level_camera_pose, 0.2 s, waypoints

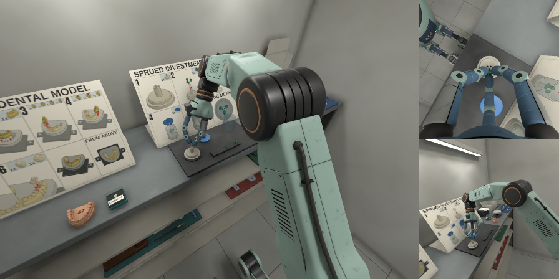R -58 394 444, -25 85 -46, -57 26 78, 8, tips 0 -11 147, 11 7 147, -9 6 146. Base. Camera 462, 0 66 75, 100 0 0
R485599361475585454443526578008t500500500i500500500m500500500 B500500500

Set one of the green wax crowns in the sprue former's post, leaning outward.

R486599361475585454443526578004t500502499i498498499m501499499
